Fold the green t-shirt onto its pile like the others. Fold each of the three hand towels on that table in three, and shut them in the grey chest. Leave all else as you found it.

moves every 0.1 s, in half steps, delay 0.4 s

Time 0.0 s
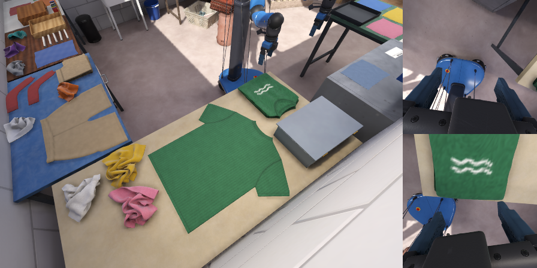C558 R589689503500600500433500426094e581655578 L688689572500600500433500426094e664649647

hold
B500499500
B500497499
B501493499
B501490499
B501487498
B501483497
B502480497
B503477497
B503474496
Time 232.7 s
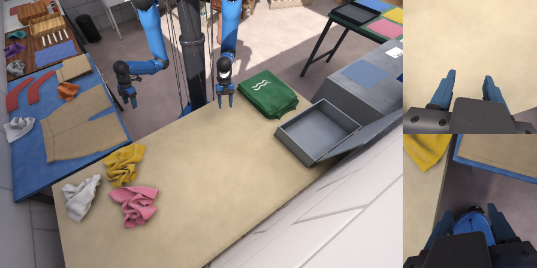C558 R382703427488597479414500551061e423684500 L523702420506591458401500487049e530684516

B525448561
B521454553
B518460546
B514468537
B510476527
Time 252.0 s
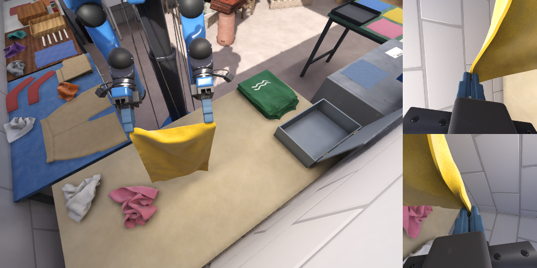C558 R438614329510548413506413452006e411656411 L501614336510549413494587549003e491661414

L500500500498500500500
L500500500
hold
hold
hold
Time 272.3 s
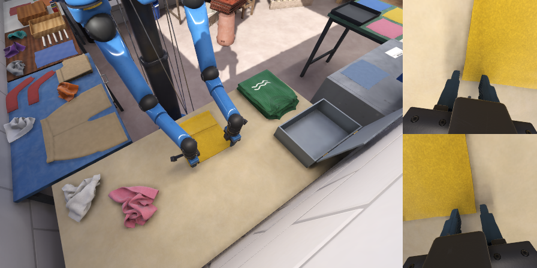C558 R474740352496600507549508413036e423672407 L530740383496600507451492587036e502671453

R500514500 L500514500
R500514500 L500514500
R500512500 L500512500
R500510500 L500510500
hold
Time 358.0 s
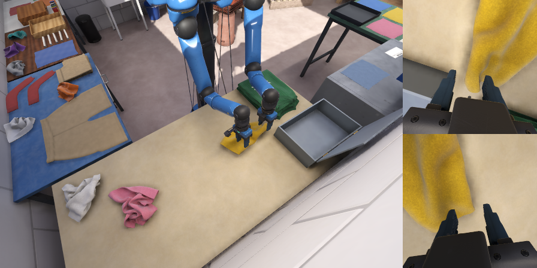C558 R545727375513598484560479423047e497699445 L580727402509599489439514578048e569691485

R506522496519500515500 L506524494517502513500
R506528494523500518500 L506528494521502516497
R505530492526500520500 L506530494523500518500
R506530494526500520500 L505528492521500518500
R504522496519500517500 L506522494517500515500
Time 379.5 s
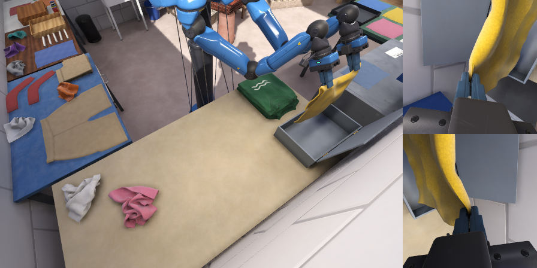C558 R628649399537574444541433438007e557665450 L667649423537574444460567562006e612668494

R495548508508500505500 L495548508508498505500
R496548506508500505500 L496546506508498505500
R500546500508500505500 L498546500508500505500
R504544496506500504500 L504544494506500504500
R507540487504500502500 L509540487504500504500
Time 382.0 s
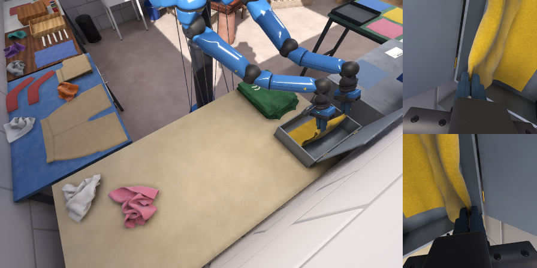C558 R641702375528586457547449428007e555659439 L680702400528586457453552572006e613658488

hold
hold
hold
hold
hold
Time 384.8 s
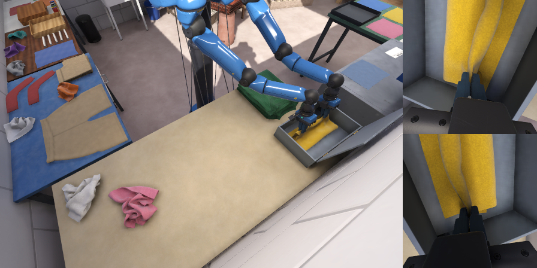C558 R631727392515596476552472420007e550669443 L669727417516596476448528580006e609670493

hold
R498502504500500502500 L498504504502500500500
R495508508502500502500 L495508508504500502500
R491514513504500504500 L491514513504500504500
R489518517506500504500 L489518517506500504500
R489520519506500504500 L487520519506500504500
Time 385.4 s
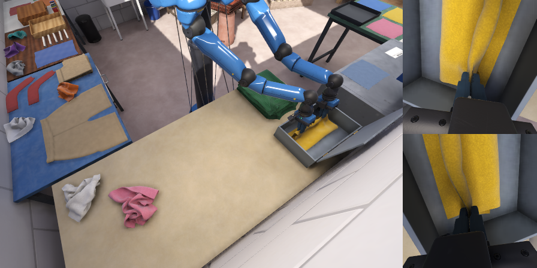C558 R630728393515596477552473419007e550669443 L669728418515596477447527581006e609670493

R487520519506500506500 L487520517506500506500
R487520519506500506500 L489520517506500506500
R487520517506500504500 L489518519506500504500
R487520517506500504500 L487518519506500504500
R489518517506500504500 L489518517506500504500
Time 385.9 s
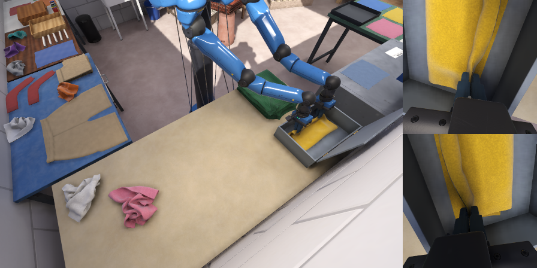C558 R627733397511598482553479418007e550671444 L666733422511598483447521582006e609672494

R491514515 L491516515
R493510511502500502507 L493510511502500502508
hold
R498502502 L498502502
hold
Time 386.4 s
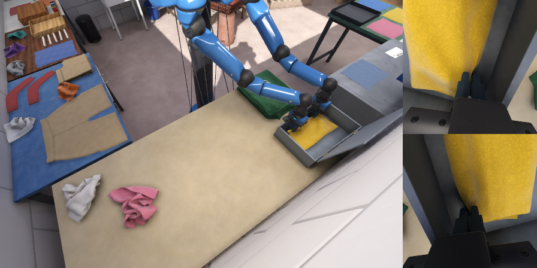C558 R625738401508599487554485417007e549672444 L663738426508599488446515583006e608673495

hold
L500498500
R498498500502500500508 L500498500500500500508
L500498500
R500496500 L498498502
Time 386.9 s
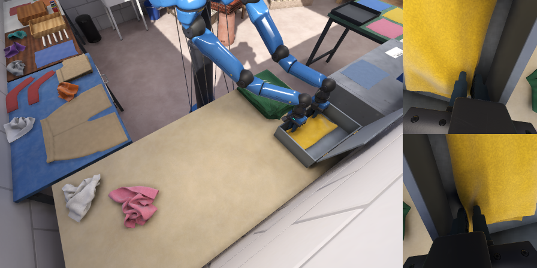C558 R624739402508599488554486417014e548673445 L663739427508599488446514583014e607674496

hold
R500494502 L498494502
R500486500 L500486500
R502478498 L502476498500500500503
R502466496498500498500 L504464496498500498500
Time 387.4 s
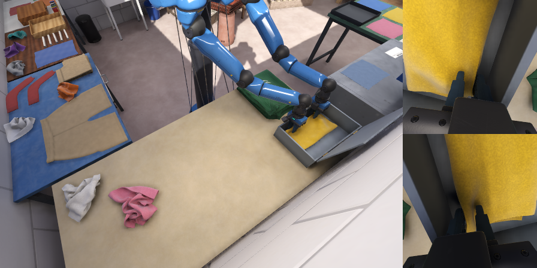C558 R624739402508599489554487417022e548673445 L663739427507599488446514583021e608674496

R504456494496500498503 L504456494498500498503
R504454494 L504454494498500498500
R506452494498500498505 L504452494496500498500
R504452494496500498500 L504452494496500498500
R502452496496500498500 L504452496498500496504
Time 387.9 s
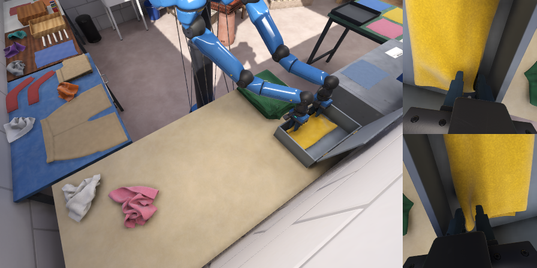C558 R625732401508599487554485417022e548673445 L663732426508599487446515583025e608674496

R502452498496500498500 L502452496498500496500
R502454496496500498503 L500456498496500498500
R502464498498500498500 L500462498
R500474498498500498500 L502474498
R500486498 L502486498
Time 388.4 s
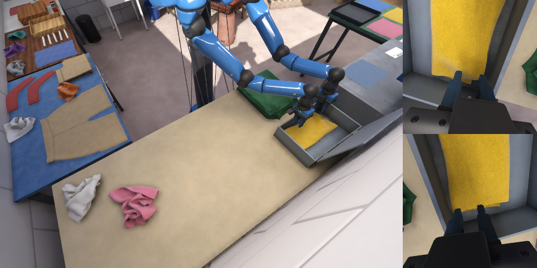C558 R626720400510598485553482418027e549673445 L664720425511598485447519582029e608673495

R500496500 L500496500
hold
hold
R500478498500498500500 L490488505498496498503
R500456494498496498503 L481474509500492498504
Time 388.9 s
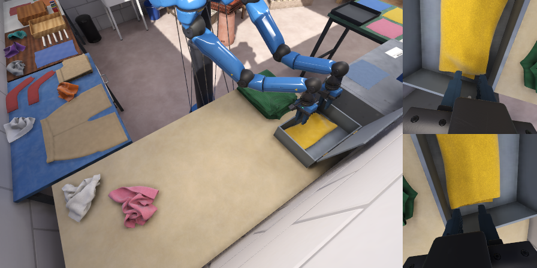C558 R626713399511598482553479418030e549672445 L664713424511598483447520582029e608672495

R497438488498492496500 L469462514500490500500
R493434485498490498504 L459452515500486500506
R489448483498492500500 L455448517500484500500
R482470479498492500505 L459448517500486502500
R472484474500492500500 L467458515502488502500
R462492469502494502500 L477472510502492500500
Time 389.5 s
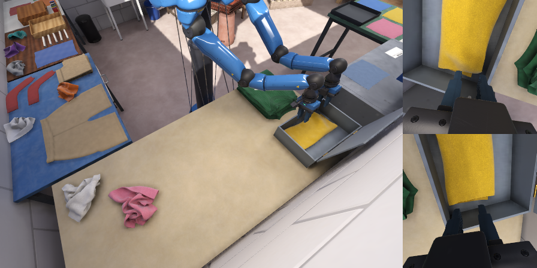C558 R626703397514597482556477421030e550670443 L660706427513598483442521578035e605676496

R451494462502494502500 L486486505500496500500
R441494456502492502500
R432496451502492502500
R428498449502494502500 L500498500
R434500455500496502500
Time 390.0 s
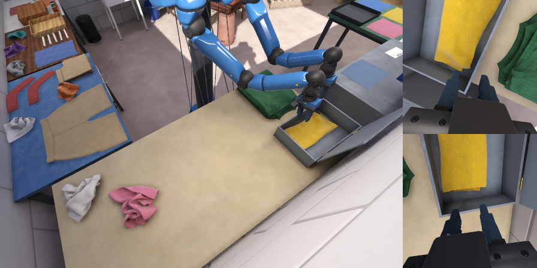C558 R619696391515597482562477425035e548670439 L651696430515598485434521572035e602678496

R451498468500496500500
R475498484
R492500495
hold
hold
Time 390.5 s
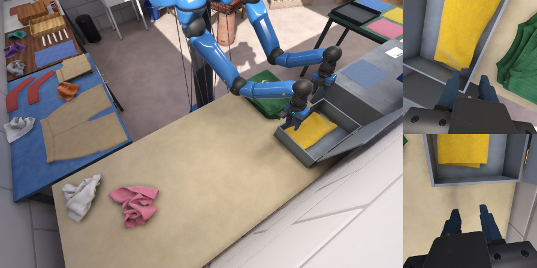C558 R602695378514598485566479428035e539675432 L651695430515598485433521571035e602678496

hold
B498495494
B496486484
B493476474
B490467464
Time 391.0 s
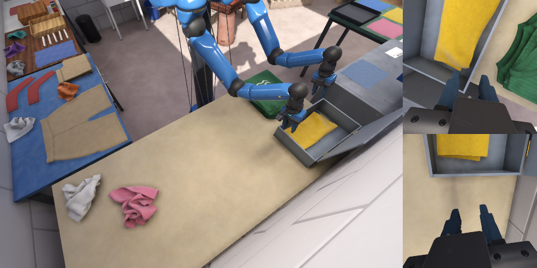C558 R598695376515598485567479429035e537676431 L651695430515598485433521571035e602678496

R490500495 B486459455
B484454449
B483451445
B483450444
B483451445
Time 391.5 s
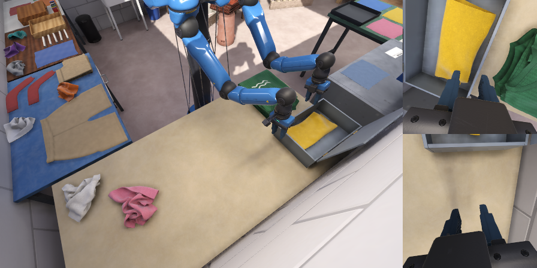C558 R573695363513598483560479423035e512676423 L630696413513598483440521577035e584678479

B484454448
B486459453
B488466460
B491474469
B495482480
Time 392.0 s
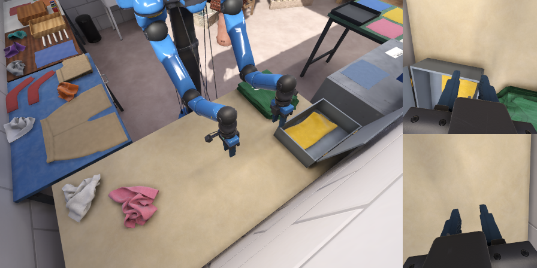C558 R510695343510598481543479412035e463676414 L576695380510598481457521588035e546678455

B499492491
B503495493
B508489485
B513479473
B518471462
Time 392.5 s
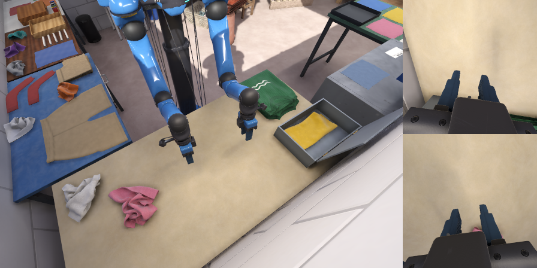C558 R473695339508598480532479408035e440676414 L543695367508598480468521592035e526678446

L483498493502500498500 B522464453
B525459447
L498500498 B526456443
B526456442
B525457443
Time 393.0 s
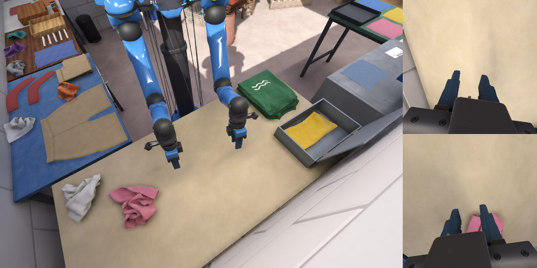C558 R456695331505598479525479406035e427676408 L527695353505598479475521594035e515678433

B524460447
B521464452
B518471461
B513479472
B508488484
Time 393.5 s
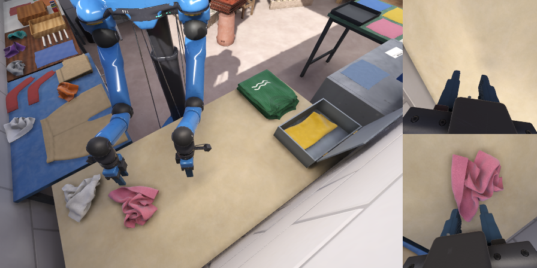C558 R397696314501598479504479402035e386676396 L471695321501598479496521598035e477678402

hold
hold
hold
hold
hold
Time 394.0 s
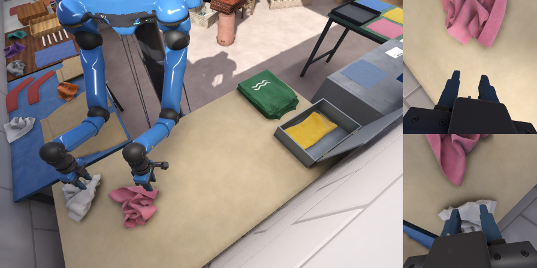C558 R359696311499598479491479403035e360676394 L434695308499598479509521597035e451678388

R496516498502494500500 L490512499502504500500
R502530502502488500500 L486528499504506500500
R506546504504480502500 L482544499506510498500
R508556501506476502500 L476552500508514497500
R506564502506474502500 L472558498510516497500
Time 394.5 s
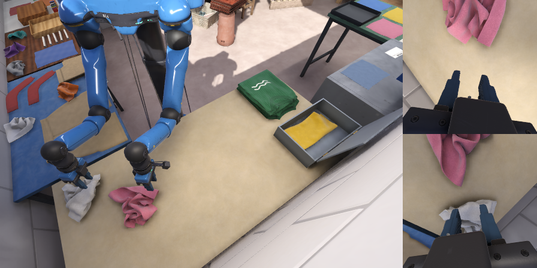C558 R360696311499598479492479403035e360676394 L435695308498598479509521597035e451678388

R502566500506472500500 L472560496508516497500
R502566500506472500500 L472558498508516499500
R504562502506474502500 L472558498508514499500
R506562504506472502500 L472558498508514497500
R506560502504474502500 L474556498508514497500
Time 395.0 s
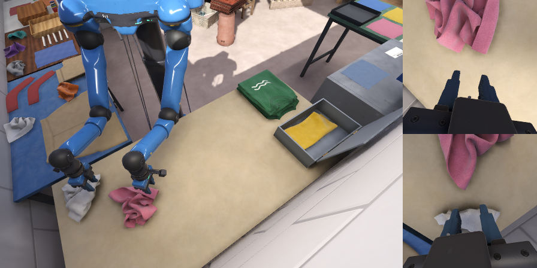C558 R362711312501599484513484402035e360679396 L429709308498599487521513597035e449678388

R504550500504480500500 L480544498506512500500
R502536500502484500500 L484532499504508500500
R500516500 L490514501502504500500
R500504502500498500500
R502498502
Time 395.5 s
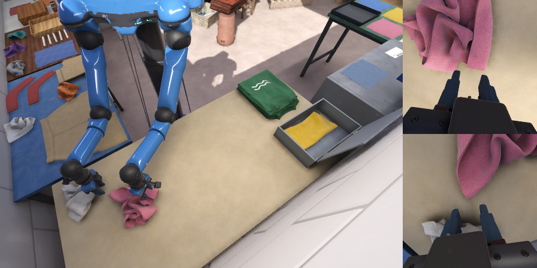C558 R362727312504599491535490407035e360679397 L422724307499600495533505594035e446674386

hold
R500502500 L502504500500500500497
R502518500500496502500 L502522498500498500500
R504534498500490502500 L500540498502496500500
R506542498502488502500 L500548498502494500495
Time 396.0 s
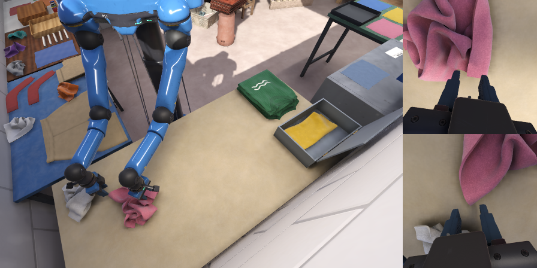C558 R363732312504600492542491410035e360679396 L420728307499600497537503593035e444672385

R506540498500490500500 L502546498500494500500
R504528500500494500500 L502532500
R500516500 L500516500
R500510500 L500512500
R500514502 L500516500
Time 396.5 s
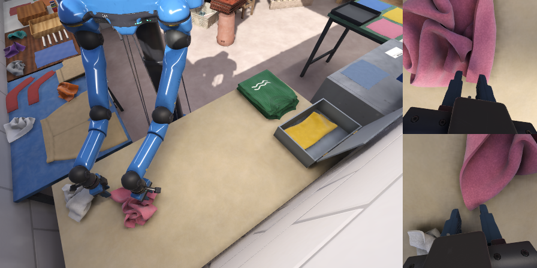C558 R364738311504600493548492412035e360678395 L420736306499600498534502594027e444670384

R500518502 L500518500
R500516500 L500518500
R500512500 L500514500
R500508500 L500510500
R500504500
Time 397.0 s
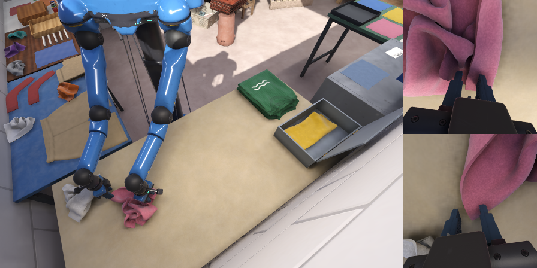C558 R364744311504600493550492414035e360677395 L420742306499600498533502594027e444669383

hold
hold
hold
hold
hold
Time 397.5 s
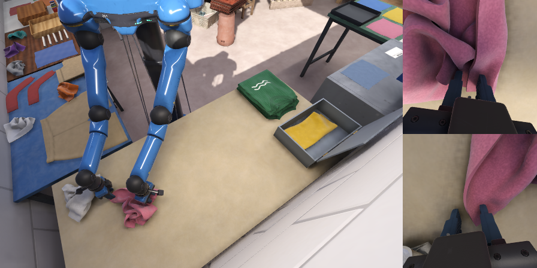C558 R364747311504600493550492414035e361676394 L420745306499600498533503594027e444667381

R498502500
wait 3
R500502500500500500495 L500502502500500500493
R502502498498500500489 L500502502500500500490
R502502496 L500502504
R504502494498500498483 L502502506500500500490
R504502494496500496500 L502502506
R504502494496500498491 L502502504500500500495
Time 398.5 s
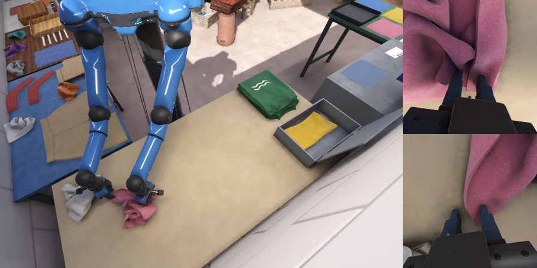C558 R364747311504600492550491414035e360676394 L420746306499600498533503594023e444667382

R504502494496500498500 L500502504
R504502496494500496497 L502502506500500500497
R504502496492500495500 L503502508
R504502494489500493500
R504502494489500493500 L500506504
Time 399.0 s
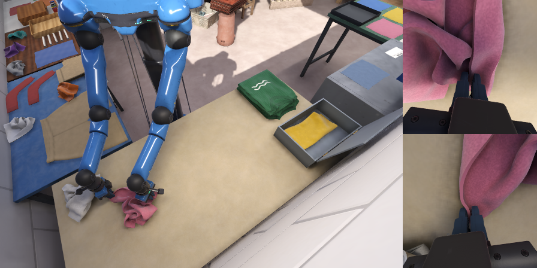C558 R365747309506599489550488414008e360677395 L420745307499600497533503594009e444671384

R502502498492500495500
R502502498 L500506504502500500490
hold
hold
hold
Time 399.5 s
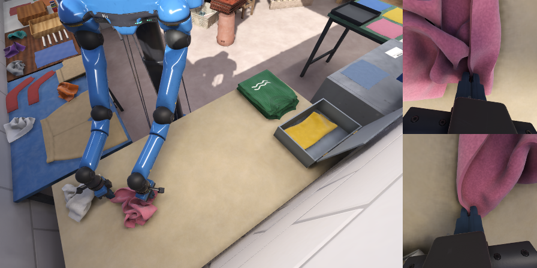C558 R365747308511598481549478415004e359681398 L421745308499600497533503594005e445672385

hold
R500492500502502502500 L498500502500498500500
R500482500504508502500 L498490502498496502500
R498472500506512504500 L496476502494494502500
R498462502508516505500 L494462504492494503500
R500456504508520503500 L494458506494492502500
